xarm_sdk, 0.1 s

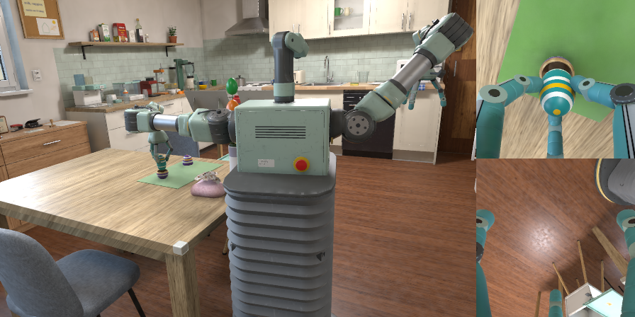R 425 -458 346, 0 0 -100, 0 100 0, 142, tips 0 -82 147, 71 41 147, -71 41 147. L 374 661 97, 2 1 -100, 67 -74 1, 37, tips 0 27 146, 21 -12 146, -24 -14 146. Base. Camera -1021 -160 552, 92 28 -29, 28 -96 -5
right.set_servo_cartesian([425.1, -458.4, 346.4, 180.0, -0.1, 179.9])
right.set_gripper_position(850)
right.move_thumb(0.0, -81.8, 146.7)
right.move_index(70.7, 40.8, 146.7)
right.move_middle(-70.7, 40.8, 146.7)
left.set_servo_cartesian([373.6, 660.8, 96.8, 179.6, -1.2, 42.3])
left.set_gripper_position(219)
left.move_thumb(0.0, 27.2, 145.7)
left.move_index(20.7, -12.5, 146.0)
left.move_middle(-23.5, -14.4, 146.0)
base.move(0.0, 0.0, 0.0)

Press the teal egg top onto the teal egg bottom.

right.set_servo_cartesian([425.1, -458.3, 346.4, 179.9, 0.0, 179.9])
left.set_servo_cartesian([373.2, 661.4, 78.0, 179.6, -1.2, 42.3])
left.set_gripper_position(130)
left.move_thumb(0.0, 5.6, 136.0)
left.move_index(-1.6, 0.7, 134.3)
left.move_middle(2.2, 3.0, 131.1)
